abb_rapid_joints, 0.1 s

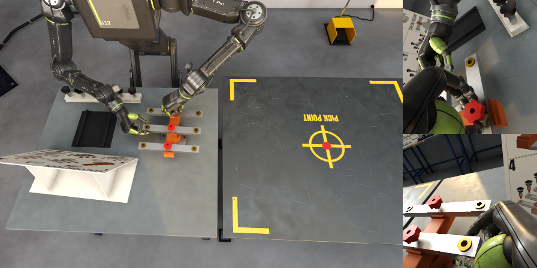R joints 22 20 -57 104 10 -37 90, 431 107 81, 2 84 -54, 100 -3 -1, 13, tips 16 26 124, 17 65 125, 6 45 63, -10 43 56, -22 42 51. L joints 84 73 -108 119 103 -40 -47, 352 220 103, 1 1 -100, -19 98 0, 26, tips 15 -26 124, 24 -68 126, 6 -65 125, -10 -40 65, -21 -39 59. Torso joints 415. Base. Camera 897 385 965, -45 -4 -89, -5 100 -3
T_ROB_R: MoveAbsJ [22.3,19.6,-57.4,104.4,10.2,-37.3,90.5], vmax, fine, tool0;
T_ROB_R: g_MoveTo 13.4;
T_ROB_R: Set_thumb [16.3,26.4,123.6];
T_ROB_R: Set_index [16.7,64.6,125.0];
T_ROB_R: Set_middle [6.4,45.0,62.5];
T_ROB_R: Set_ring [-10.5,43.0,55.6];
T_ROB_R: Set_little [-21.8,41.5,51.2];
T_ROB_L: MoveAbsJ [83.9,73.1,-108.5,119.3,102.7,-39.9,-46.7], vmax, fine, tool0;
T_ROB_L: g_MoveTo 26.1;
T_ROB_L: Set_thumb [15.2,-25.6,124.2];
T_ROB_L: Set_index [23.6,-68.1,125.7];
T_ROB_L: Set_middle [6.2,-65.3,125.1];
T_ROB_L: Set_ring [-9.8,-40.1,65.4];
T_ROB_L: Set_little [-20.8,-38.9,58.9];
Set_torso [414.6];
Set_base [0.0,0.0,0.0];

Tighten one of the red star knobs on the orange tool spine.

T_ROB_R: MoveAbsJ [22.5,19.7,-57.4,104.8,10.4,-37.6,90.5], vmax, fine, tool0;
T_ROB_R: g_MoveTo 0.3;
T_ROB_R: Set_thumb [20.1,60.3,109.7];
T_ROB_R: Set_index [20.9,32.5,109.9];
T_ROB_R: Set_middle [6.3,45.0,62.4];
T_ROB_R: Set_ring [-10.7,43.3,55.2];
T_ROB_R: Set_little [-20.9,40.6,51.9];
T_ROB_L: MoveAbsJ [81.7,67.4,-103.7,111.9,115.2,-53.6,-72.2], vmax, fine, tool0;
T_ROB_L: g_MoveTo 10.1;
T_ROB_L: Set_thumb [16.1,-38.7,120.8];
T_ROB_L: Set_index [22.8,-60.2,123.6];
T_ROB_L: Set_middle [6.3,-60.4,122.2];
T_ROB_L: Set_ring [-9.8,-40.1,62.4];
T_ROB_L: Set_little [-20.7,-38.9,56.4];
Set_torso [412.6];
Set_base [-0.1,0.1,0.0];
